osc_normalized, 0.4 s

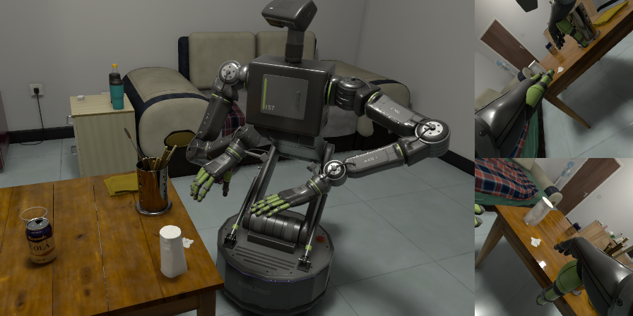R 428 -111 664, 18 -18 -97, 90 -37 24, 96, tips 15 -12 123, 21 106 124, 4 106 125, -13 106 122, -27 102 104. L 417 113 629, 24 -22 -95, -58 75 -32, 30, tips 56 -104 74, 27 -144 97, 4 -154 102, -18 -145 97, -40 -123 85. Camera 1427 360 1323, -84 -33 -43, -39 92 5

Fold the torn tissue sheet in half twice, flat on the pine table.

done
